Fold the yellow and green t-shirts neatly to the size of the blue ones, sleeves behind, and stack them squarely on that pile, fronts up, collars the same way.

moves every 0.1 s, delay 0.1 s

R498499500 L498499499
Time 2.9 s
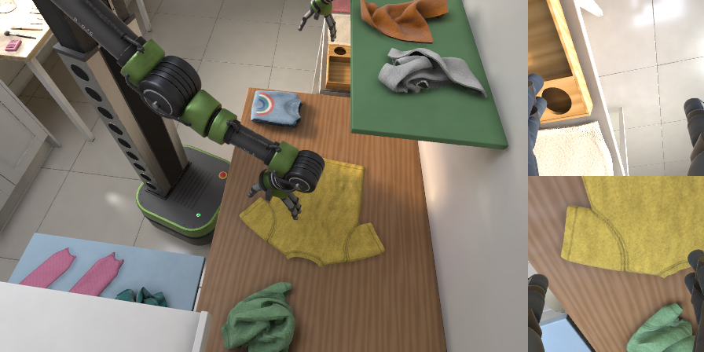C560 R506706347500600500591500458126t500425646i512574647m488574647e448619374 L556706548500600500409500542126t500575645i512426647m488426647e492625518

hold
R498499500500499499500t500501500i500499500m500499500 L497498499500501500500t500499500i500501500m500501500
R498499499499498498500 L496498499500502499500
R498500499498497497500 L494498498501504499500
R498500499498497497500t500503501i500498501m500498501 L492498498501506499500t500497501i500502501m500502501
Rt500506502i500495501m500495501 L490498497501508498500t500494503i500505502m500505502
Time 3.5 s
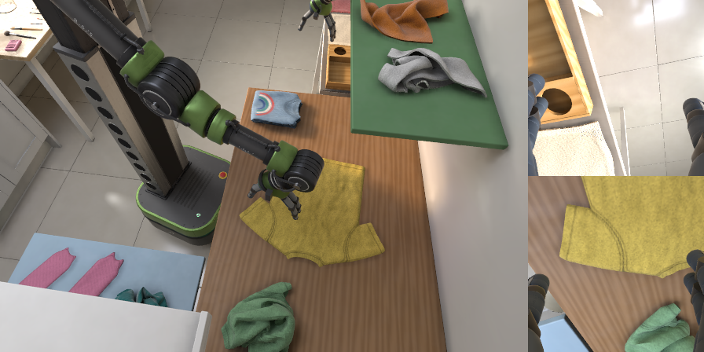C560 R506706347501600499591498459126t500426646i512573647m488573647e447621375 L555706548500600500410500544126t500574646i512427647m488427647e490627518

Rt500500499i500500499m500500499 L491497497501507498500t500498501i500502501m500502501
Rt500498499i500501499m500501499 L493498497500505499500t500496501i500503501m500503501
Lt500493501i500505501m500505501
Lt500492502i500506502m500506502
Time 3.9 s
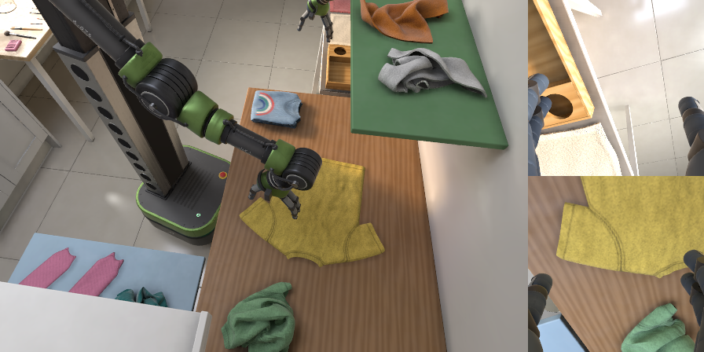C560 R506706347503600498592496461126t500428646i512571647m488571647e446622375 L553705547502600501414501550123t500570647i512430648m488430648e485630516

Lt500505497i500497498m500497498
R499499500 Lt500508497
hold
hold
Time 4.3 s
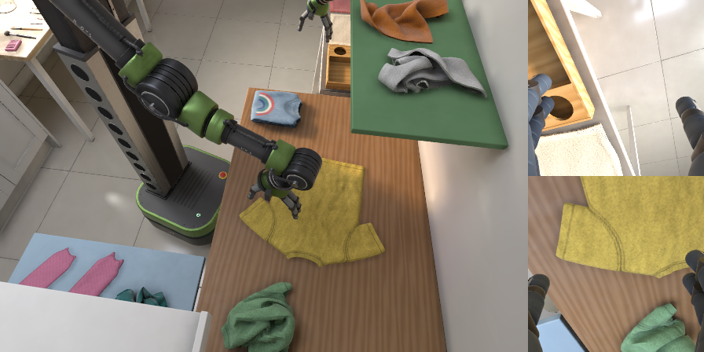C560 R506706347503600498592497461126t500427645i512571647m488571647e446622375 L553705547502600501414501551122t500570646i512431648m488431648e485631516

hold
hold
L497498499
hold
hold
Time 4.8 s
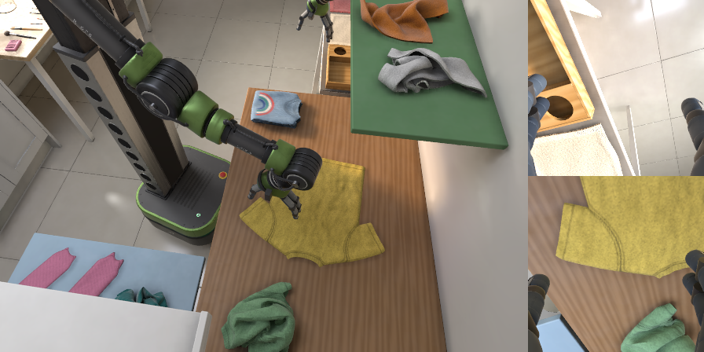C560 R506706347503600498592496461126t500427645i512571647m488571647e446622375 L553705547502600501414501551126t500572645i512429646m488429646e485631516

hold
Rt500501500i500499500m500499500 Lt500499500i500501500m500501500
R498499500499499500500t500503501i500498501m500498501
R499499499499498499500t500507503i500495502m500495502 L497498499501501500500
R500499499498497498500t500501500i500499500m500499500 L496498499501503499500i500501500m500501500
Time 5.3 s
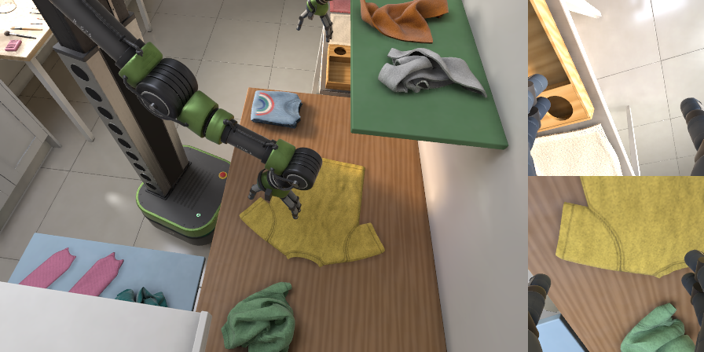C560 R506706347503600498592496462125t500428646i512570647m488570647e446622376 L552705547502600501414501551125t500571645i512430646m488430646e484631516

R502499499498496497500t500504501i500497501m500497501 L494497498501505499500t500499500
R503499498497495496500t500499499i500501499m500501499 L492497496501507498500t500495501i500504501m500504501
R504499498496493495500t500506501i500495501m500495501 L491497495501508498500t500497500i500502500m500502500
R504499497495491493500t500499499i500501499m500501499 L489497495501510498500t500496501i500504501m500504501
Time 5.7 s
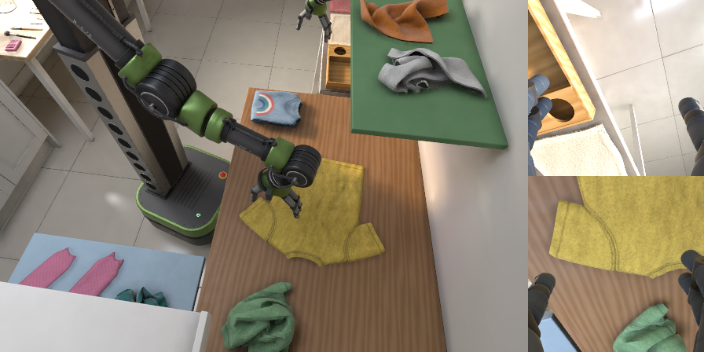C560 R508706347506600495594492466119t500432647i512568648m488568648e445623377 L551704547503600501417502556120t500569646i512432647m488432647e482633515

R505499497494489492500t500506501i500495501m500495501 L488496494501512497500t500499500i500502500m500502500
R505498497493488491500t500499499i500500499m500500499 L486495493502514497500t500496501i500503501m500503501
R506497497492486491500t500503500i500498500m500498500 L485494492502516497500t500499499i500502499m500502499
R505497497492484491500t500511501i500492501m500492501 L483493491502518497500t500497500i500502500m500502500
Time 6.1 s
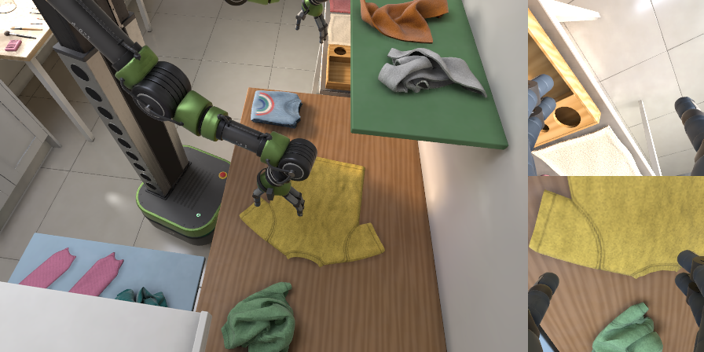C560 R510706346516598490596482478113t500435647i512565648m488565648e441627379 L548704545506600502425503567114t500565646i512435647m488435647e474637512

R505497497492483491500t500502499i500497499m500497499 L483493490502519497500t500489502i500508502m500508502
R503496497492482492500 L482492489502520497500t500499500i500501500m500501500
R502496498493482494500t500501500i500499500m500499500 L482492489502520497500t500494501i500505501m500505501
R500495499494481497500t500500499i500499499m500499499 L482492489502520497500t500502498i500499498m500499498
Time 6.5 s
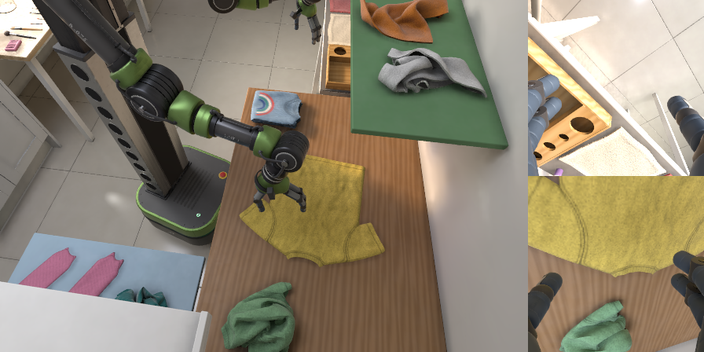C560 R512705344527595486596472498106t500438646i512561647m488561647e435632383 L543702542510599503441504581104t500560647i512439648m488439648e464642508

R499494500495481499500t500504500i500496500m500496500 L483491489502519497500t500499499i500501499m500501499
R496493500495481501500t500500499i500499499m500499499 L483491488502519497500t500499499i500502499m500502499
R493492501495481502500t500504500i500497500m500497500 L484490488502519497500t500497500i500504500m500504500
R489490501495480503500t500511501i500491501m500491501 L484490488502519498500t500497500i500504500m500504500
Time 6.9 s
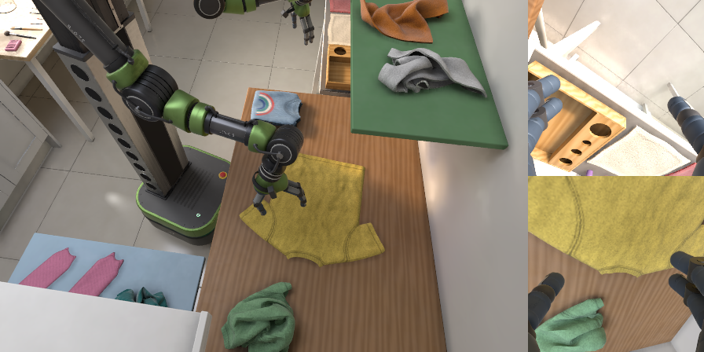C560 R512703344531594487594472520100t500441646i512558647m488558647e431635386 L538699538514599502460503592100t500558646i512442647m488442647e453645506

R486488502494479503500t500500499i500499500m500499500 L485490487502519498500t500497500
R484486503494479504500t500504500i500495500m500495500 L486490486502519498500t500488501i500509501m500509501
R482485504493479505500t500497499i500502499m500502499 L487490486502518498500t500497500i500504500m500504500
R480484504493479505500t500503500i500498500m500498500 L487489486501518498500t500497499i500504499m500504499
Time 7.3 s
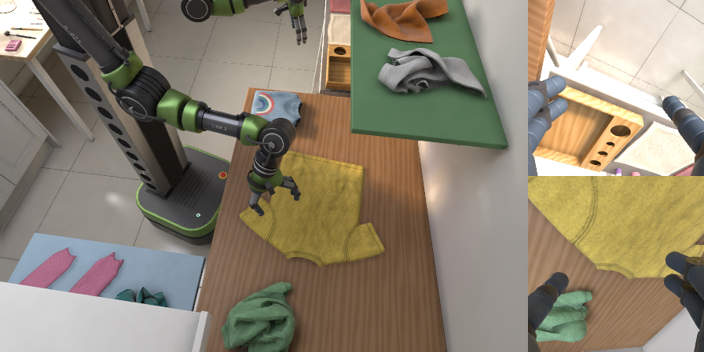C560 R508699345530594488587477543090t500446646i512553647m488553647e426638388 L533696534516599501480502598086t500551647i512448647m488448647e443646503

R478484505493478505500t500501500i500499500m500499500 L488489486501518499500t500498499i500502499m500502499
R477483505493478505500t500503500i500497500m500497500 L489489485501518499500t500487499i500509500m500509500
R476482505492478505500 L490489485502518499500t500499500i500501500m500501500
R475482505492479505500t500505500i500496500m500496500 L490489484502518499500t500495500i500506500m500506500
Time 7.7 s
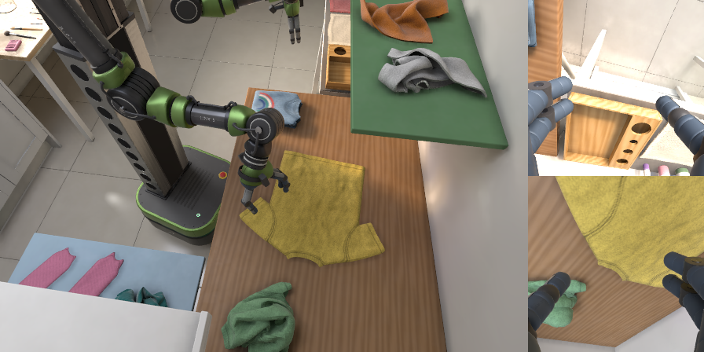C560 R501694347528595488575486564087t500448646i512552647m488552647e418641392 L530693529517598499500501600074t500544646i512454647m488454647e435646502

R475482506493479504500t500502500i500498500m500498500 L491488484501518500500t500502500i500501500m500501500
R475482506494479504500t500504500i500496500m500496500 L491488484501518500500t500501500
R475481506494479503500t500501500i500498500m500498500 L492487484501518500500t500499500i500501500m500501500
R476482506495479503500t500504500i500497500m500497500 L491487483502518500500t500499500
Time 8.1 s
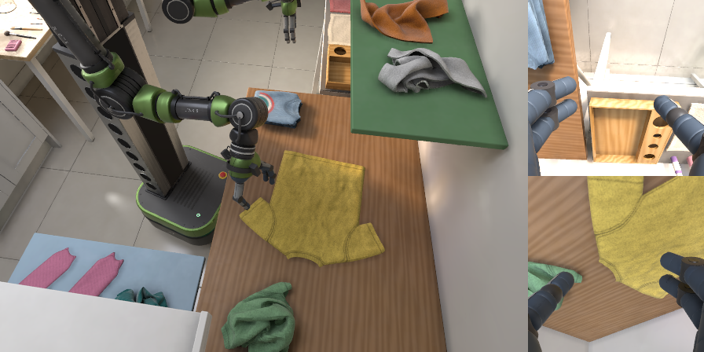C560 R494688348527595487558495581080t500451646i512548647m488548647e408644395 L527689524517598497520499598073t500545646i512455647m488455647e429646502

R477483507496479502500t500502500 L492486483502518500500t500500499i500501500m500501500
R478483507497479502500t500505500i500496500m500496500 L492485483502518501500t500496500i500503500m500503500
R478483506497479502500t500502500i500497500m500497500 L492485483501519501500t500498500
R478484506497480503500t500505500i500496500m500496500 L492484483501519501500t500495500i500504500m500504500
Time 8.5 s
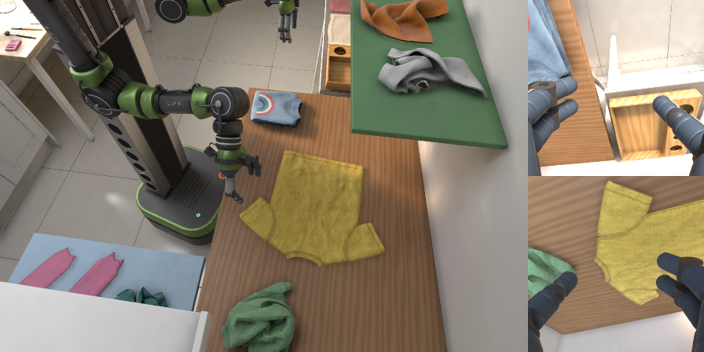C560 R487683351527596489538500592073t500455646i512545647m488545647e399646399 L525685518516599496539497592069t500543645i512457647m488457647e424646502

R478484507498480504500t500501500 L492484483502519501500t500499500
R478483507498480504500t500504500i500497500m500497500 L493483482502519501500t500496500i500503500m500503500
R478483507499479505500t500501500 L493483482502519502500t500499500i500501500m500501500
R478483507499479506500t500504499i500497500m500497500 L493483482502519502500t500496500i500503500m500503500
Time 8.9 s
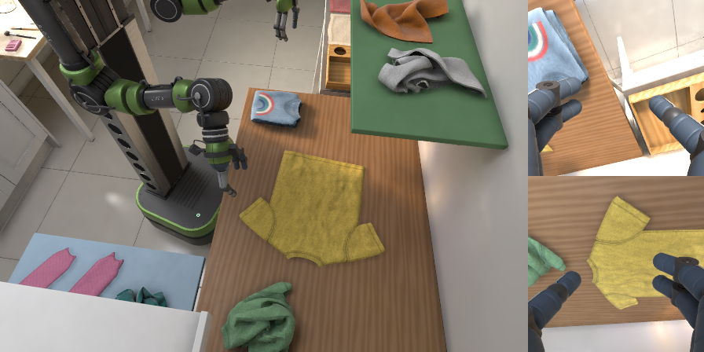C560 R480678353525597493516503599067t500458646i512542647m488542647e391646401 L523680513514599495558496581062t500540645i512460647m488460647e421646502

R478483507499479506500t500502500i500497500m500497500 L493482482502520502500t500499500i500501500m500501500
R478483508499479507500t500505500i500496500m500496500 L494482481502520503500t500496500i500503500m500503500
R477483509499479507500t500502500 L494481481502520503500t500499500
R477483509499479508500t500505500i500497500m500497500 L495481480502520503500t500496500i500503500m500503500
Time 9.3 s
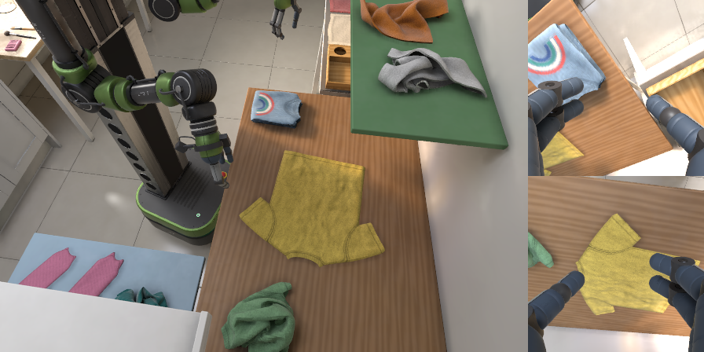C560 R473673355519598497492505600060t500462646i512539647m488539647e385646403 L521674507510599495574496567058t500537645i512462647m488462647e420645503

R477483508499479508500t500501500i500497500m500497500 L495481481502519503500t500499500
R477484508499480508500t500503500 L496481481502519503500t500496500i500503500m500503500
R479485508500481507500t500501500i500499500m500499500 L496482482502518503500t500499500i500501500m500501500
R481486508500483507500t500500499i500498500m500498500 L497484484502516503500t500501500i500501500m500501500
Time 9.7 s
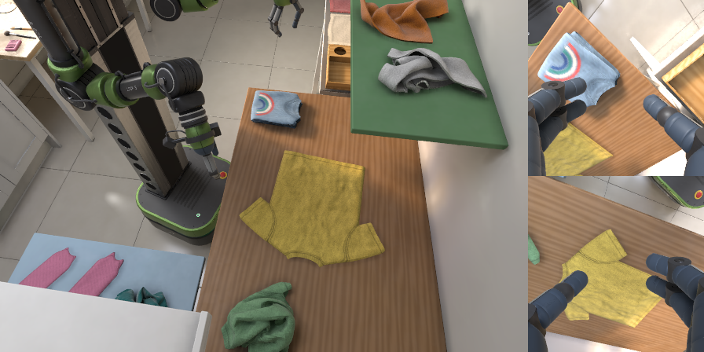C560 R466667358511599499470504595054t500465646i512536647m488536647e381646405 L519668501505600496587497549052t500534645i512465647m488465647e421646504

R482487507500484506500t500501500i500499500m500499500 L497485485502514503500t500501500i500501500m500501500
R485488506499486506500t500500501i500498500m500498500 L498487487502513502500
R487490506500488505500t500501500i500499500m500499500 L498488489502511502500t500499500
R489492505500490504500t500504499i500496499m500496499 L498491491501509502500i500501500m500501500
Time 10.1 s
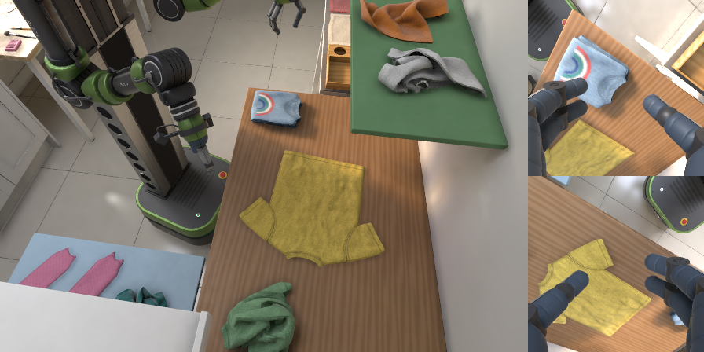C560 R461663360504600500453502588052t500465646i512535647m488535647e379646406 L519664496502600498594499535052t500535645i512466647m488466647e424646504

R490494504500492503500t500500499i500499500m500499500 L498492493501507502500
R493495503t500499500 L499494495500505501500
R495497502500497502500 L499496497500504500500
R496498501500498501500 L499498498500502500500
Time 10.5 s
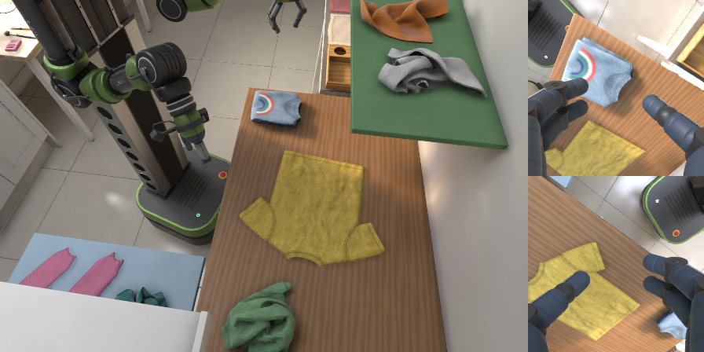C560 R458662361501600500446500584050t500466645i512533647m488533647e378646406 L518662493500600499596500527051t500534645i512466647m488466647e426646504

hold
R498499501
hold
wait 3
R498499501 L499500502
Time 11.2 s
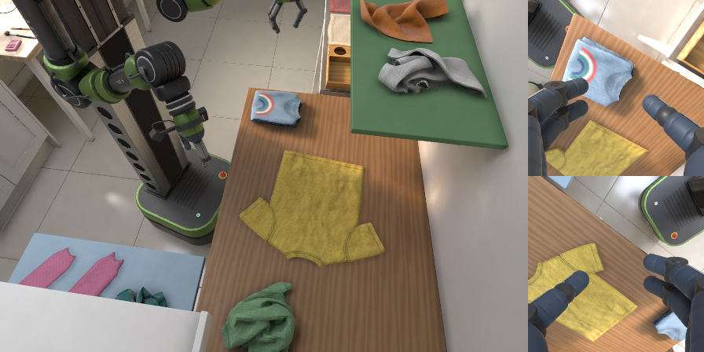C560 R457661361500600500445500583051t500466645i512534647m488534647e378646406 L519661493500600499597500526051t500534645i512466647m488466647e427646504

hold
hold
hold
hold
B502497503
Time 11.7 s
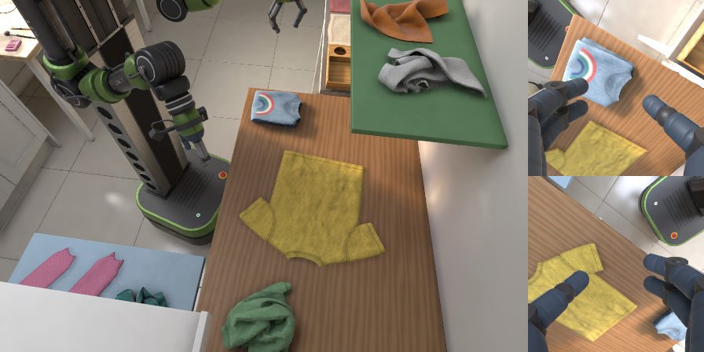C560 R457661362500600500445500583051t500466645i512534647m488534647e378646406 L519661493500600499597500526051t500534645i512466647m488466647e427646504

B506488511
B513475523
B519464534
B525455542
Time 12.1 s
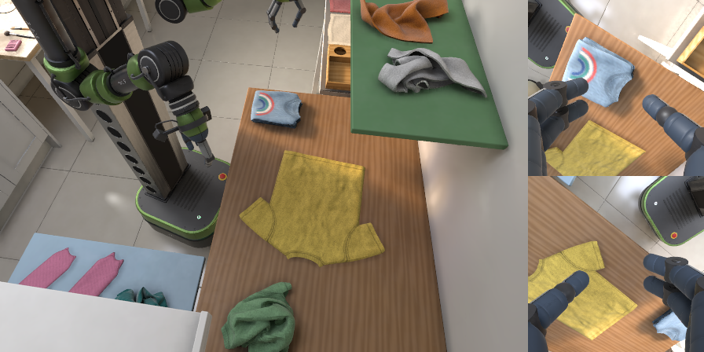C560 R461660360500600500442500581051t500466645i512534647m488534647e380646400 L517662494500600499596500530051t500534645i512466647m488466647e425646499

B528450547
B529448549
B528450547
B525456542
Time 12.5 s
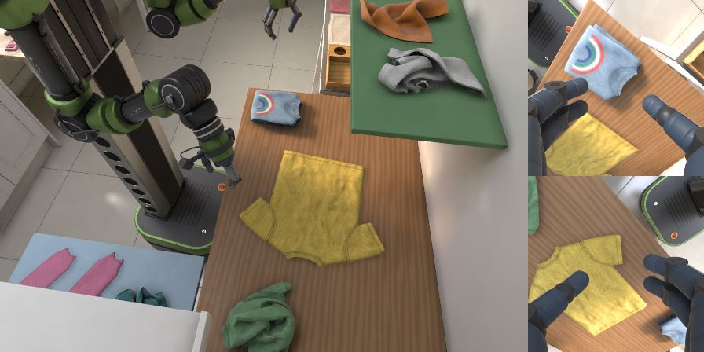C560 R477661343500600501431500573051t500466645i512534647m488534647e391646375 L514661484500600500591500542051t500534645i512466647m488466647e422646479

B520465535
B513475525
B506487513
hold
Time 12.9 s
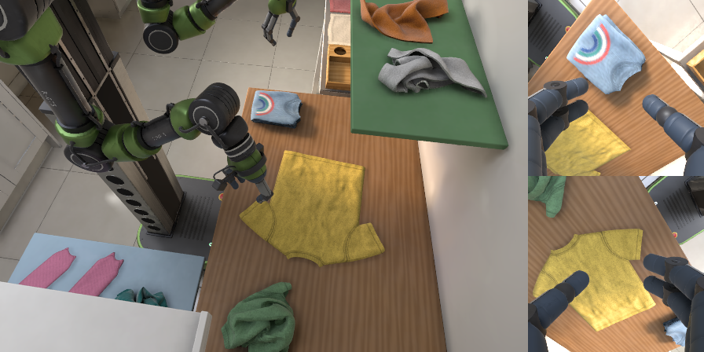C560 R491662335500600501424499565051t500466645i512534647m488534647e402646356 L513661478500600500585500552051t500534645i512466647m488466647e422646463

hold
hold
hold
hold
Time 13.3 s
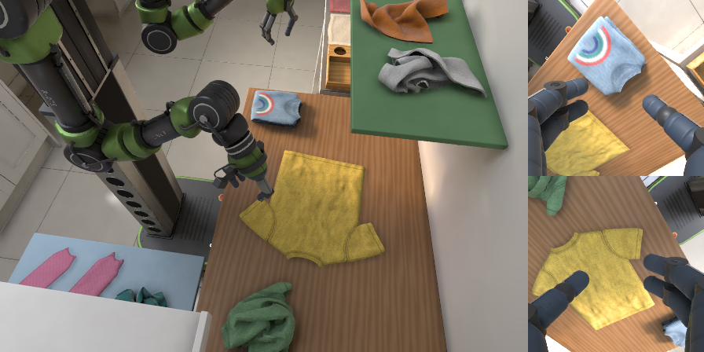C560 R491661336500600500423500564051t500466645i512534647m488534647e402646356 L512661480501600499585500553051t500534645i512466647m488466647e421646463

hold
hold
hold
hold
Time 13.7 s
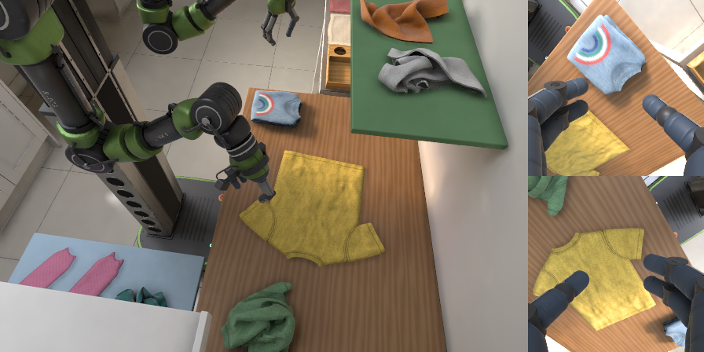C560 R492661335500600501423500564051t500466645i512534647m488534647e402646355 L513661478500600500585500553051t500534645i512466647m488466647e422646463

hold
hold
hold
hold
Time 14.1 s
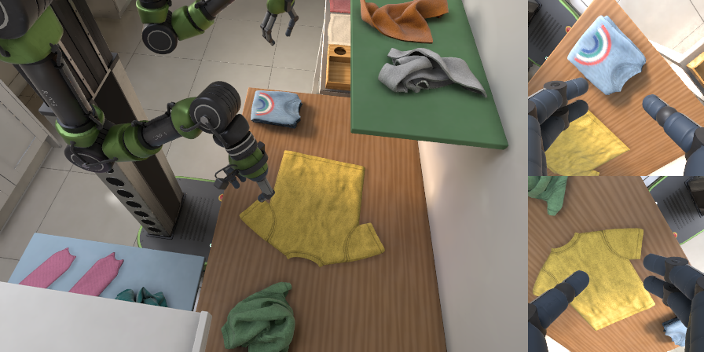C560 R491661335500600500423500564051t500466645i512534647m488534647e402646355 L512661479500600499585500553051t500534645i512466647m488466647e421646462

hold
R499503500e500503500 L499503500e500503500
R498508500e500509500 L498508500e500509500
R498515500e500516500 L498515500e500516500
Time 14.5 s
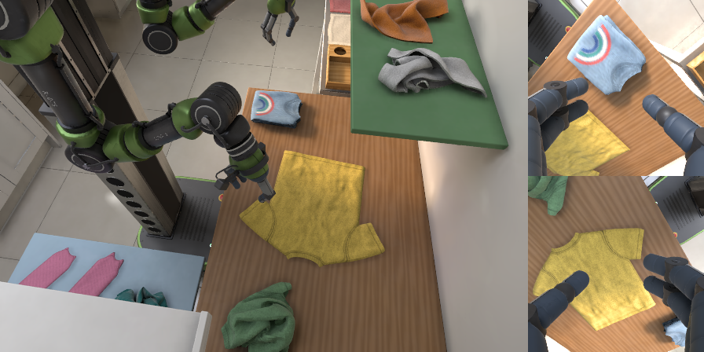C560 R491661335500600500423500564051t500466645i512534647m488534647e402646355 L513662479500600500585500553051t500534645i512466647m488466647e422646462

R499522500e500522500 L499522500e500522500
R499529500e498525500 L499529500e498525500
R499532500e497527500 L499532500e497527500
R499532500e497528500 L499532500e497528500
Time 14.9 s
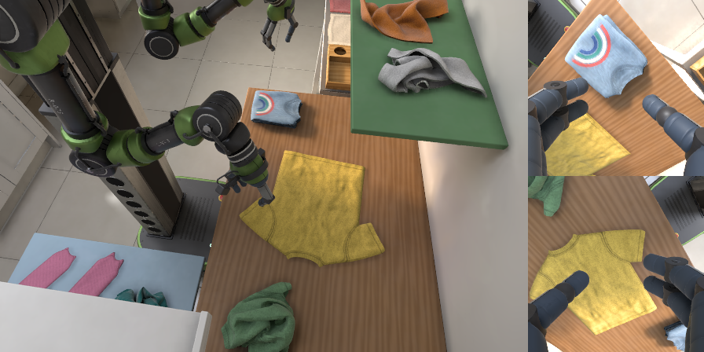C560 R491668335500600500423500564051t500466645i512534647m488534647e402652355 L513668479500600499585500553051t500534645i512466647m488466647e421652462

R499530500e499528500 L499530500e499528500
R499529500e499528500 L499529501e499528500
R499527500e500528500 L499527501e500528500
R499527500e500528500 L499527500e500528500
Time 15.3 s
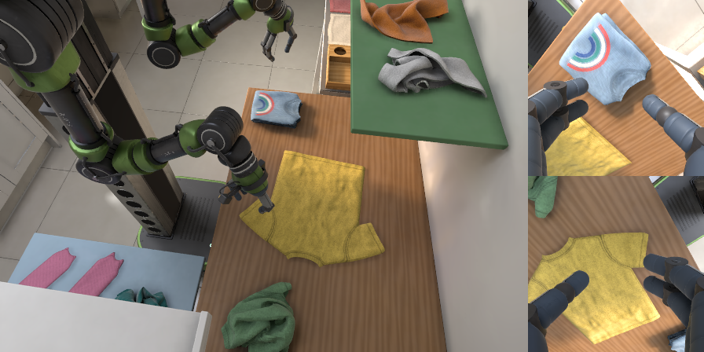C560 R491678335500600500423500564051t500466645i512534647m488534647e401661356 L513678479500600500585500553051t500534645i512466647m488466647e421661462

R499526500e501528500 L499525500e501528500
R499526500e501528500 L499526500e501528500
R499527500e500528500 L499527500e500528500
R499527500e500528500 L499528500e500528500
